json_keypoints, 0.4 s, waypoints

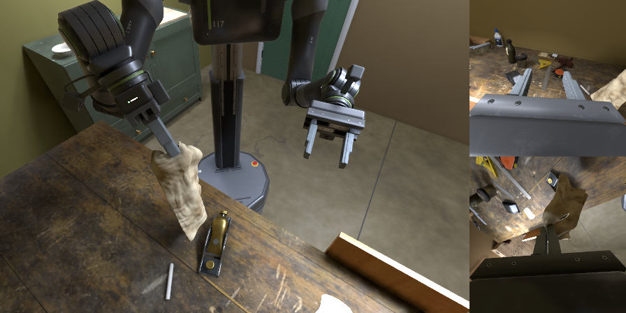R 599 -220 308, 38 39 -84, -88 -12 -45, 2. L 650 64 290, 83 -52 -17, -53 -85 0, 56. Camera 912 -171 618, -66 14 -74, 19 98 2
{"right": {"points": [553.3, -266.7, 408.9, 608.5, -219.0, 312.9, 588.8, -221.6, 302.9]}, "left": {"points": [549.4, 126.3, 310.9, 629.5, 31.5, 290.2, 669.7, 95.6, 290.4]}}

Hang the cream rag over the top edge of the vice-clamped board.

{"right": {"points": [631.4, -164.2, 419.5, 685.3, -108.2, 327.5, 672.0, -117.9, 316.1]}, "left": {"points": [549.5, 126.9, 310.9, 629.5, 32.0, 290.2, 669.7, 96.1, 290.4]}}
